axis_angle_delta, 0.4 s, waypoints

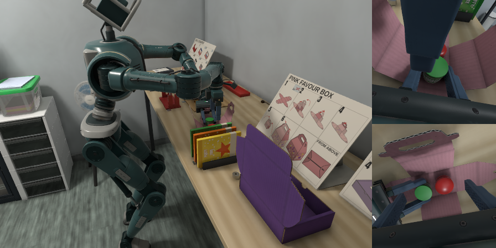R 474 -110 86, 0 0 -100, 3 -100 0, 110. L 453 -78 23, 1 -87 -49, -100 0 -1, 40. Base. Camera 249 -1180 588, 7 89 -46, 99 -10 -4

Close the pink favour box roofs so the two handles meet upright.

right position: 0.1 -0.1 1.0; rotation: -0.12 0.19 0.97 3.1
left position: -0.1 0.0 -0.4; rotation: 0.98 -0.21 -0.04 0.4; gripper: 3.2
base: 0.0 0.0 0.0
